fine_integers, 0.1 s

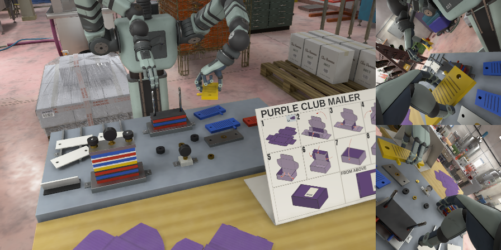R 421 -49 212, 2 1 -100, 100 0 2, 72, tips 12 -4 104, 20 82 105, 5 81 105, -8 34 55. L 521 144 194, 0 -1 -100, 36 93 -1, 52, tips 12 -6 105, 20 -71 106, 6 -71 105, -8 -36 47. Base. Camera 1526 -210 648, -84 22 -49, 28 96 -4
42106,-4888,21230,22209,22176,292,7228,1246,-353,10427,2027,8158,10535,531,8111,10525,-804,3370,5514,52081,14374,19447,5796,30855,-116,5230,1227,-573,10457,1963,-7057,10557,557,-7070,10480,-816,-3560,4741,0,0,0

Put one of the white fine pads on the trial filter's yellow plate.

43912,-10051,20518,22257,22207,151,7193,1253,-372,10430,2022,8140,10531,526,8131,10525,-807,3389,5501,49264,9989,20379,11083,29390,-103,3736,1320,-2272,10321,1886,-6157,10456,534,-6213,10358,-813,-3516,4776,-6,-10,1
